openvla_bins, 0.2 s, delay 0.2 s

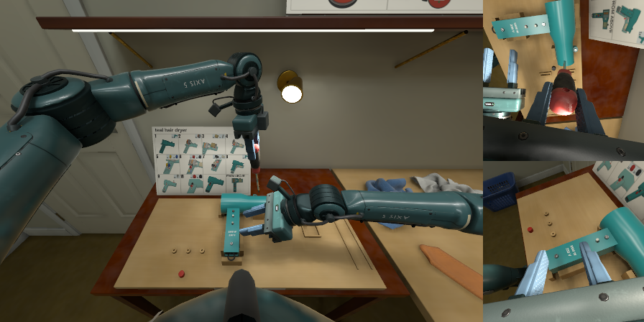R 14 168 440, -78 38 49, 18 -61 77, 44. L 35 -27 463, 15 78 61, 34 -62 71, 31. Base. Head 0 38. Camera 1289, 0 -79 -61

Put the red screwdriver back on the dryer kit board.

150 120 107 129 119 118 103 112 157 112 120 125 94 0 128 128 128 128 128
